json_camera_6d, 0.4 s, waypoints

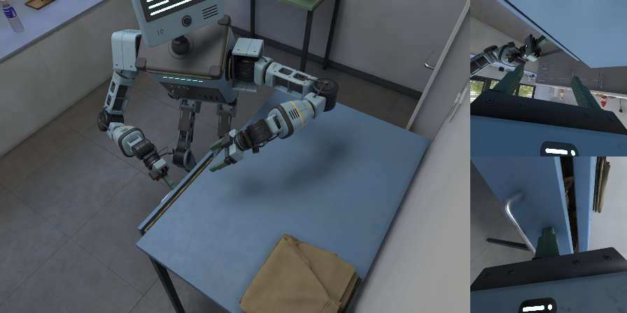R -244 129 1483, 64 77 -8, 30 -35 -89, 0. L -79 5 1324, -77 42 47, 2 77 -64, 90. Base. Camera 1962, -3 -63 -77
{"right": {"position": [-0.244, 0.129, 1.483], "rotation": [0.710, -0.541, 0.451, 0.300, -0.348, -0.888], "gripper": 0.000}, "left": {"position": [-0.079, 0.005, 1.324], "rotation": [0.634, 0.486, 0.602, 0.022, 0.767, -0.642], "gripper": 0.090}, "base": [0.000, 0.000, 0.000]}

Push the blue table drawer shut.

{"right": {"position": [-0.216, 0.142, 1.470], "rotation": [0.708, -0.543, 0.452, 0.297, -0.352, -0.888], "gripper": 0.000}, "left": {"position": [-0.078, 0.006, 1.324], "rotation": [0.633, 0.486, 0.603, 0.022, 0.767, -0.641], "gripper": 0.090}, "base": [0.000, 0.000, 0.000]}
